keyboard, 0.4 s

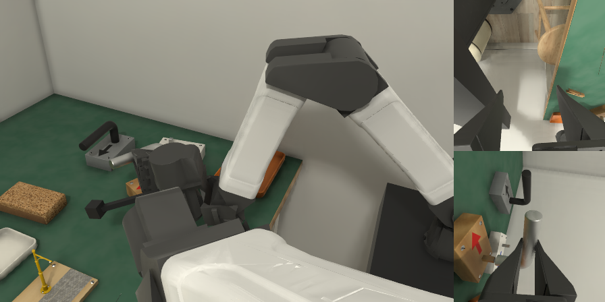R -153 448 635, -35 10 93, -6 -99 9, 18. L 16 447 229, 25 86 44, -93 9 36, 75. Camera 557, 2 56 83, 100 -4 0

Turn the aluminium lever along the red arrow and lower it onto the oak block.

R> f6 s1 x10
